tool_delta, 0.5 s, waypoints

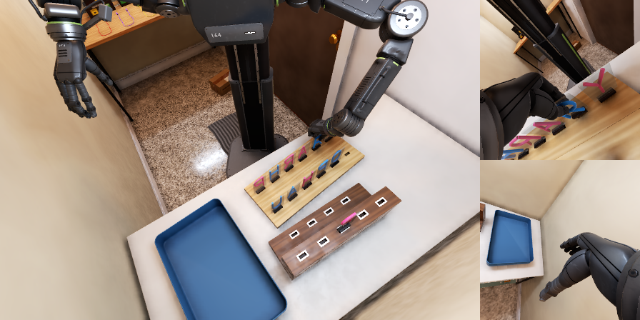R -363 326 403, 0 100 0, -11 0 -99, 81, tips 13 -10 103, 18 89 104, 3 90 105, -11 90 102, -24 88 86. L 204 764 566, 0 100 1, 59 1 -80, 1, tips 12 -30 105, 21 -43 106, 5 -45 106, -9 -33 56, -18 -32 50. Base. Camera 865, -12 84 53, 99 14 0

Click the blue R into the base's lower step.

R500500500 L470529414502499461499t509453465i490527484m498522483r500500496l501500496 B500500500
